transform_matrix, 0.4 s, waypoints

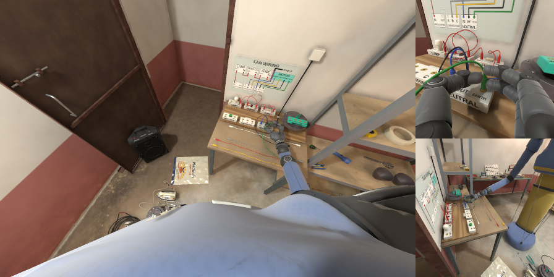R 776 -582 859, 99 -8 -10, -8 -100 2, 1, tips 0 -14 157, 15 6 160, -15 13 159. Base. Camera 122 -14 1734, 53 -4 -84, -8 -100 0
matrix: 0.102 -0.080 0.992 0.776 0.013 -0.997 -0.082 -0.582 0.995 0.022 -0.101 0.859; gripper: 0.001; thumb: 0.000 -0.014 0.157; index: 0.015 0.006 0.160; middle: -0.015 0.013 0.159
base: 0.000 0.000 0.000

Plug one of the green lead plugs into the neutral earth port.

matrix: 0.102 -0.080 0.992 0.774 0.014 -0.997 -0.082 -0.581 0.995 0.022 -0.101 0.845; gripper: 0.000; thumb: 0.000 -0.001 0.151; index: 0.015 -0.006 0.153; middle: -0.015 0.001 0.153
